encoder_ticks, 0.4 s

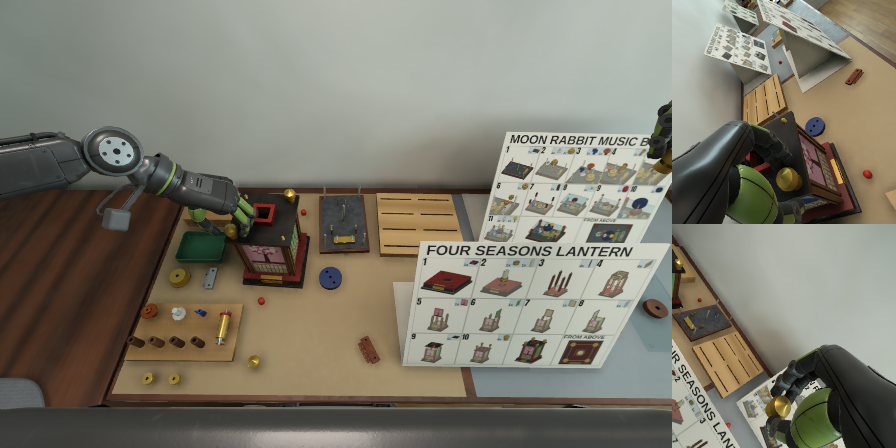R joints 94 95 -59 115 106 -84 1, 351 -395 456, 0 0 -100, 92 40 0, 18, tips 15 28 124, 25 60 125, 5 61 125, -10 43 56, -22 42 51. L joints 98 64 -114 109 118 -46 -55, 409 209 213, 1 0 -100, -13 99 0, 37, tips 15 -21 124, 24 -72 125, 6 -73 125, -10 -40 66, -21 -39 59. Torso joints 476. Base. Head 0 55. Camera 93 0 683, 57 0 -82, 0 -100 0
3121,3130,1376,3360,3251,1087,2058,18,15,28,124,25,60,125,5,61,125,-10,43,56,-22,42,51,3164,2779,746,3290,3395,1528,1422,37,15,-21,124,24,-72,125,6,-73,125,-10,-40,66,-21,-39,59,476,0,0,2048,2049,2674

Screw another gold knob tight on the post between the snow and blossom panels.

3123,3125,1380,3356,3251,1081,2060,3,15,39,121,23,55,124,5,55,123,-10,43,56,-21,41,52,3253,2827,639,3441,2980,1667,2083,37,15,-21,124,24,-73,125,6,-73,125,-10,-41,66,-21,-39,59,473,0,0,2048,2047,2673
